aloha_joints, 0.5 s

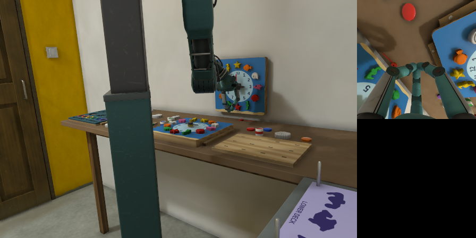R joints -74 27 83 -47 -96 -101, 308 433 87, 15 11 -98, -96 25 -12, 0, tips 0 -8 153, 7 4 153, -7 4 153. Torso joints 702. Base. Camera -71 -733 325, 11 97 -22, 99 -13 -6
[-1.284, 0.470, 1.456, -0.815, -1.682, -1.758, 0.00, 0.000, -0.008, 0.153, 0.007, 0.004, 0.153, -0.007, 0.004, 0.153, 0.702, 0.000, 0.000, 0.000]

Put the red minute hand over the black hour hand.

[-1.326, 0.340, 1.423, -1.053, -1.318, -1.472, 0.00, 0.000, -0.002, 0.150, 0.000, 0.000, 0.150, 0.000, 0.000, 0.150, 0.702, 0.000, 0.000, 0.000]
